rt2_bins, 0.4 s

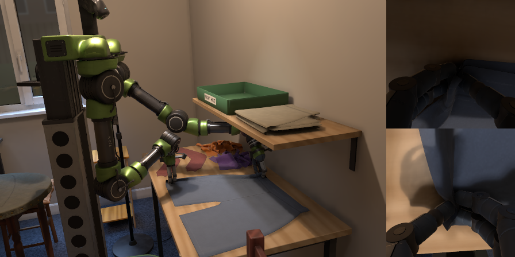R 303 62 19, 1 0 -100, 15 -99 0, 0, tips 0 -3 145, 12 13 146, -12 12 146. L 737 10 19, 15 2 -99, 14 -99 0, 4, tips 0 16 145, 12 -2 147, -12 -8 147. Base. Camera 271 -1387 670, 10 96 -27, 99 -12 -6

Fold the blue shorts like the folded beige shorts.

0 128 122 152 144 125 128 255 128 128 128 128 128 128 128 128 128 127 127 136 127 103 130 255 128 129 128 128 128 128 128 130 128 128 128 128
